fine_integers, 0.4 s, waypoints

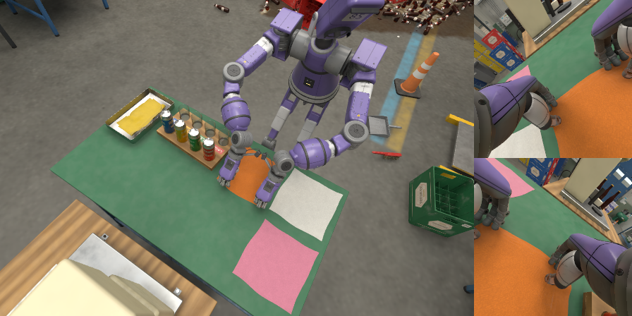R 663 -69 18, -7 0 -100, 100 -1 -7, 20, tips 15 31 124, 21 68 127, 4 65 126, -12 63 122. L 662 88 18, -6 0 -100, -100 1 6, 20, tips 15 -32 125, 21 -69 127, 4 -66 126, -13 -62 121. Base. Camera 1117 171 1035, -48 -23 -85, -53 85 6
66332,-6948,1842,-22020,-21727,751,2025,1528,3132,12427,2132,6832,12682,354,6482,12621,-1243,6314,12176,66155,8811,1827,21797,-22025,-719,2025,1520,-3191,12466,2124,-6865,12652,401,-6567,12650,-1278,-6237,12124,0,0,0

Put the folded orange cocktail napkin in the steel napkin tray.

58479,-9301,8388,-22341,-22045,125,6436,1526,713,12436,2133,8621,12545,369,8624,12469,-1244,8639,12182,58640,8965,8333,22067,-22288,-135,6287,1520,-780,12476,2128,-8629,12500,399,-8558,12499,-1281,-8567,12160,25,-1,0
